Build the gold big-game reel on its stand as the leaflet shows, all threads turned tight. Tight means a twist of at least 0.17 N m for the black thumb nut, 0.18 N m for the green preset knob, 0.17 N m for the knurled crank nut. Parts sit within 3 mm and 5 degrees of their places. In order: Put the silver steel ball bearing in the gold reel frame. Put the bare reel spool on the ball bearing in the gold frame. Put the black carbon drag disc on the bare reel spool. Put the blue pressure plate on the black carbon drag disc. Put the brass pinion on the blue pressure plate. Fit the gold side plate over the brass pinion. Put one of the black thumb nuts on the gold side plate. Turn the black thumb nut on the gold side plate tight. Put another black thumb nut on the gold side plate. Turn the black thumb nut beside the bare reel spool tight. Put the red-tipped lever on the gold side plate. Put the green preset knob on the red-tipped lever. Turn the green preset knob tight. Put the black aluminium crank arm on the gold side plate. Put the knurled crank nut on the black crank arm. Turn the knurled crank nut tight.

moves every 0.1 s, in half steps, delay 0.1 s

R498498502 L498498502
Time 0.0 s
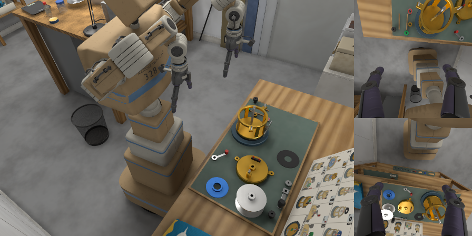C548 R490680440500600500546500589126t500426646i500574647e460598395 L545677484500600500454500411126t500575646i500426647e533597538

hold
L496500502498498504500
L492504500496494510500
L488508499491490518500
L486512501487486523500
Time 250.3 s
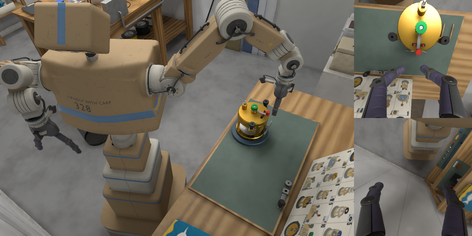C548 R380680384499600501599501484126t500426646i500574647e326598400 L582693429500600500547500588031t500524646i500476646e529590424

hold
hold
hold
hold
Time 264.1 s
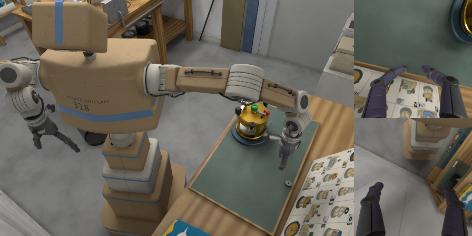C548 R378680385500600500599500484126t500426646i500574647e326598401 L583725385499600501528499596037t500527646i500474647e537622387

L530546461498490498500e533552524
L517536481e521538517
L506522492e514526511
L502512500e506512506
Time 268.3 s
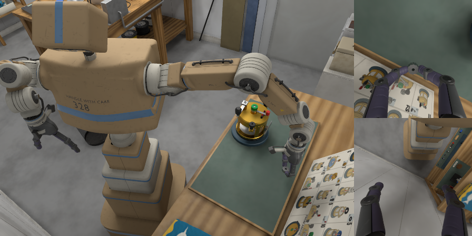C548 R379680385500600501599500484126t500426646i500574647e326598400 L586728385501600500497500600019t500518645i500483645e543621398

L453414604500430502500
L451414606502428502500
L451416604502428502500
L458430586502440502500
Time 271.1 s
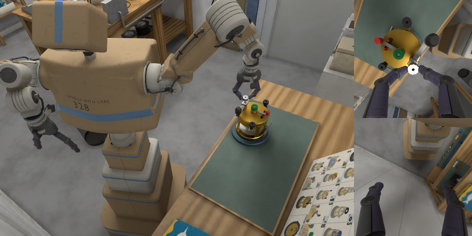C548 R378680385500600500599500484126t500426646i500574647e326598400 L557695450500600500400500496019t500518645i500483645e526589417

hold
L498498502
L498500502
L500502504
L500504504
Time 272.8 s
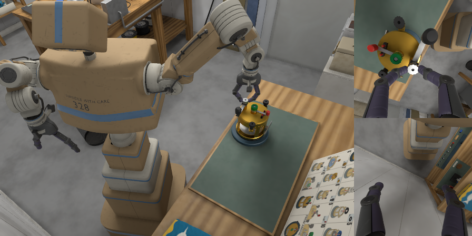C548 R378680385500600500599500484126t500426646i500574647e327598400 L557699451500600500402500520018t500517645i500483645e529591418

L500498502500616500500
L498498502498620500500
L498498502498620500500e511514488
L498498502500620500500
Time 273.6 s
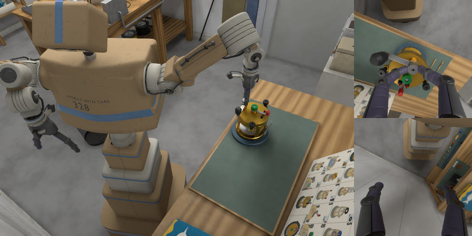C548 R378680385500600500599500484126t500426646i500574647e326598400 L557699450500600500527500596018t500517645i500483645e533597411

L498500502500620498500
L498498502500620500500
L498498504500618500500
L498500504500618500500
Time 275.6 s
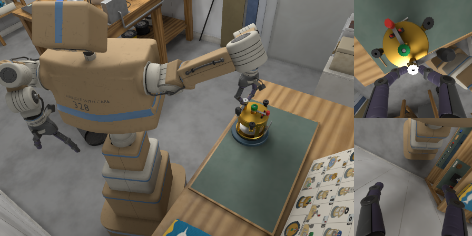C548 R379680386500600500599500484126t500426646i500574647e327598400 L557700450500600500412500452021t500519645i500482646e539608405

L498498502500418500500
L498498504500392500500
L498496502500380500500
L498496502500380498500
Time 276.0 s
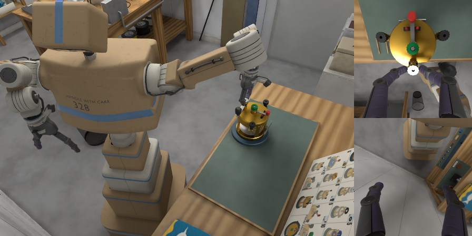C548 R379680385500600500599500484126t500426646i500574647e326598400 L557700450500600500455500411024t500521645i500480646e538607405

L498496502500382498500i500499500e496492504
L498498502500380500500
L498498502498380500500
L498498502498378500500t500501500i500499500
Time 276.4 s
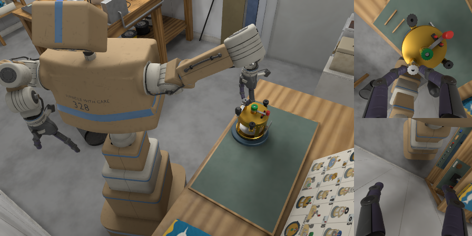C548 R378680385500600500599500484126t500426646i500574647e326598400 L557700450500600500535500406025t500521645i500479646e537604406

L498496504500378500500i500499500
L498496504500382500500t500502501e494492502
L498496502500382500500i500499501
L500498502500380500500i500499501
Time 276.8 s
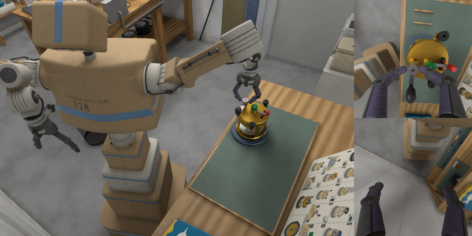C548 R378680385500600500599500484126t500426646i500574647e326598400 L557700451500600500594499465027t500522645i500478646e536601408

L500498502500380500500
L498496504500380500500
L498496502500380500500e494492506
L498496502500380500500
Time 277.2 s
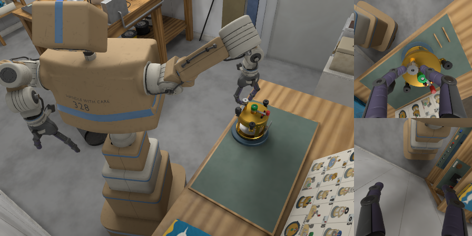C548 R378680385500600500599500484126t500426646i500574647e326598400 L557700451500600500589500546029t500523646i500477647e534599410

L498498502500378500500t500501500
L498498502498380500500
L500496502498378500500e496492510
L500496502500380500500
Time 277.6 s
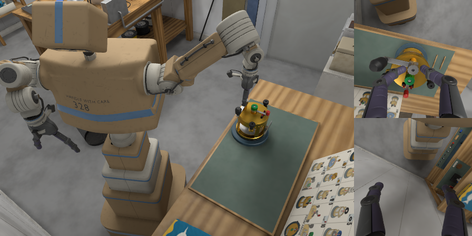C548 R378680385500600500599500484126t500426646i500574647e326598400 L557700450500600500523500597030t500524646i500477647e533597412

L498498502500380500500
L498498502500382500500
L498496504498382500500e498498504
L498496504498384500500t500495500i500506500e504508492
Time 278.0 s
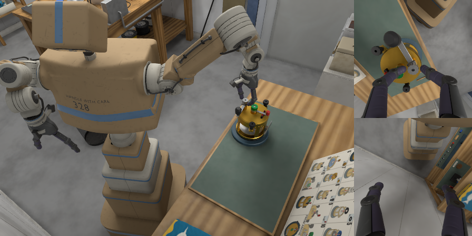C548 R378680385500600500599500484126t500426646i500574647e326598400 L557700450500600500443500582030t500524646i500477647e531594414

L498498502500400500500
L500498502500422500500
L498496502500456500500i500504498
L498496504t500491497i500514494
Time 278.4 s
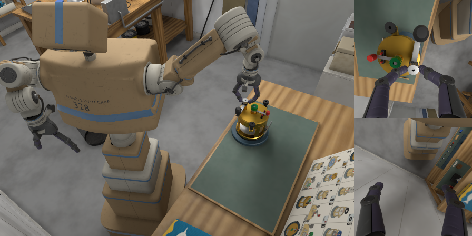C548 R379680385500600500599500484126t500426646i500574647e326598400 L557700450500600500405500532022t500520646i500481647e531595413

Lt500484493i500525488
Lt500481491i500529485
L498496502500506500500t500481491
L498496502500526500500t500480491i500530485
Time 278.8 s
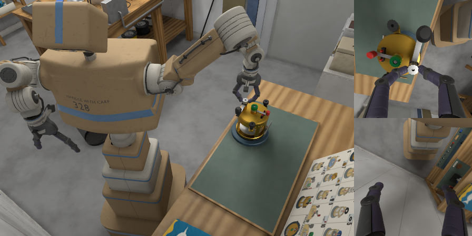C548 R379680385500600500599500484126t500426646i500574647e326598400 L557700450500600500404500530018t500518645i500483646e531595414

L498496502500554500500
L498496502500586500500e508510490
L498496502500608500500
L498496502500618500500
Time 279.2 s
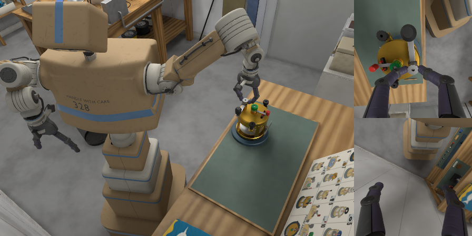C548 R378680385500600500599500484126t500426646i500574647e326598400 L557700450500600500427500568018t500518645i500483646e532596413

L498496504500618500500e509514488
L498496504500620500500
L498496504500620500500
L498496504500620500500
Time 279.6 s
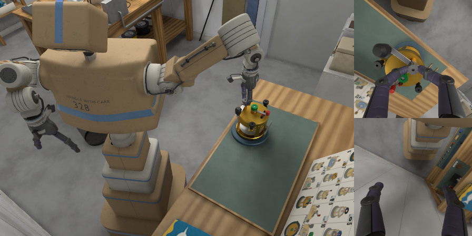C548 R379680385500600500599500484126t500426646i500574647e326598400 L557700450500600500502500600018t500518645i500483646e533598410

L498496504500620500500e509514488
L498496504500620500500
L498496502500620500500
L498496502500620500500
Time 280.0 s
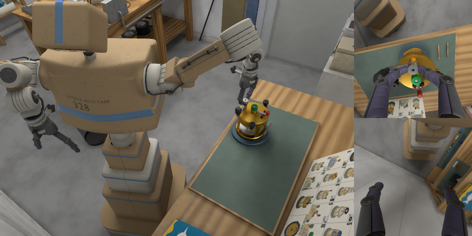C548 R378680385500600500599500484126t500426646i500574647e326598400 L557700450500600500576500565018t500518645i500483646e535600409

L500496504500622500500e509516488
L500496504500622500500
L498496502500622498500
L498496502500620498500
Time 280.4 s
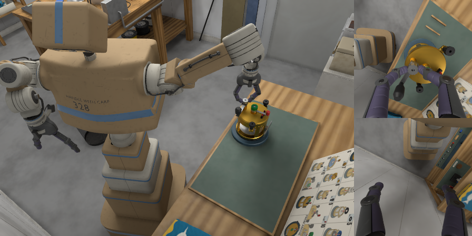C548 R378680385500600500599500484126t500426646i500574647e326598400 L557700450500600500599500486018t500518645i500483646e536603407

L500496502500622500500e508514492
L500496502500622500500
L500498502500620500500
L498496502498620500500
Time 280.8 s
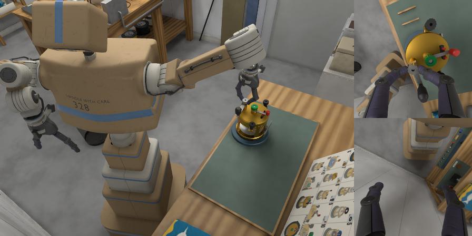C548 R378680385500600500599500484126t500426646i500574647e326598400 L557700450500600500554500416018t500518645i500483646e538605405

L498496502498620500500e508514494
L498498502500622500500
L498496502500622500500
L498496502500620500500
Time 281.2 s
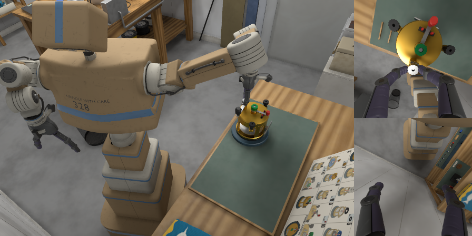C548 R379680385500600500599500484126t500426646i500574647e326598400 L557700450500600501473501404018t500518645i500483646e539608404

L498498502498616500500t500485494i500523490
L498496502500600500500t500495498i500508497
L498496502500574500500t500501500i500499500e504512496
L498498502500518500500t500503500i500497500
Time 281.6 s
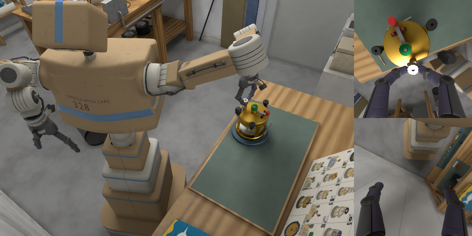C548 R379680385500600500599500484126t500426646i500574647e326598400 L557700450500600500415500448019t500518645i500482646e540610404

L498498502498464500500t500503500
L498498502498418500500
L498496504500392500500i500499500
L498496504500382500500
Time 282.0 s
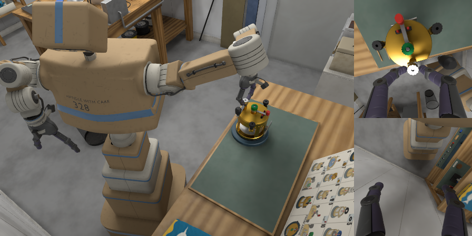C548 R378680385500600500599500484126t500426646i500574647e326598400 L557700450500600500434500425025t500522645i500480646e540610404

L498496502500378500500i500498500e496492502
L498498502500382500500t500501500
L500498502500380500500
L500498502500380500500t500501501
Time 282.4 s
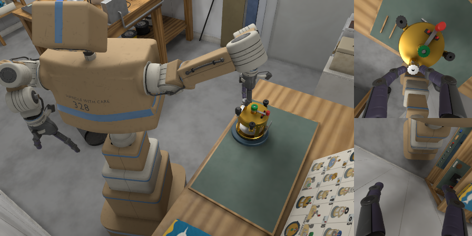C548 R379680385500600500599500484126t500426646i500574647e326598400 L557700450500600500512500401027t500522645i500478646e539607405

L498496502500380500500t500501501
L498496504500380500500i500499500e494492504
L498498502500380500500
L498498502500378500500
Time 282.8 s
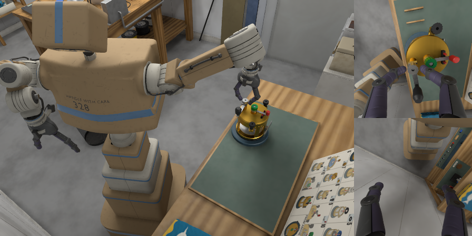C548 R378680385500600500599500484126t500426646i500574647e326598400 L557700451500600500582500443029t500523646i500478646e537605406

L498496502500380500500
L498496504500380500500e496490504
L498498502500380500500
L498498502500380500500
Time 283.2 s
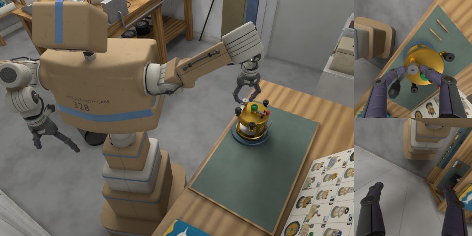C548 R378680385500600500599500484126t500426646i500574647e326598400 L557700451500600500597500524030t500523646i500477646e536602407

L500498502500380500500
L500496502500380500500e494490506
L498496502500380500500
L498498504500378500500
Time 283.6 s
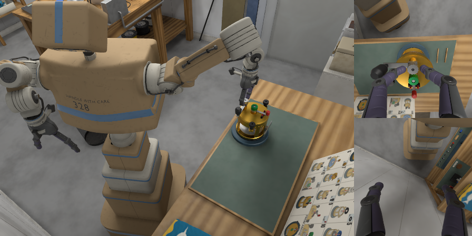C548 R378680385500600500599500484126t500426646i500574647e326598400 L557700450500600500546500589030t500523646i500477646e535600409

L498498502498382500500
L500498502500380500500e494492508
L498496502500380500500
L498496502500380500500
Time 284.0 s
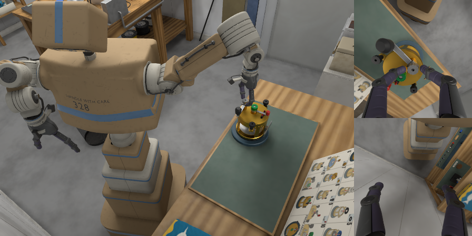C548 R378680386500600500599500484126t500426646i500574647e326598400 L557700450500600500466500594030t500523646i500477646e533597411

L498496504500384500500t500494500i500504501e496492510
L498498504500400500500
L500498502500424500500i500505500
L498498502500456498500t500497499i500504499
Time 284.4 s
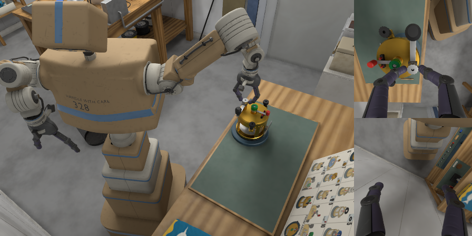C548 R378680385500600500599500484126t500426646i500574647e326598400 L557700451500600500411500545023t500519646i500480647e532595413

Lt500490496i500514494
Lt500483492i500524489
L500498500498500500500t500483492i500524489
Lt500481491i500527487
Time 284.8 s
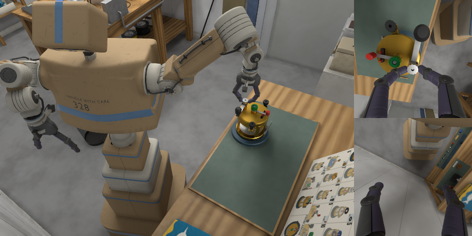C548 R379680385500600500599500484126t500426646i500574647e326598400 L557700451500600501406500533019t500518646i500482646e531595413

Lt500480491i500528487
L498496500500506500500i500528486
L498496500500526500500
L498496500500554500500
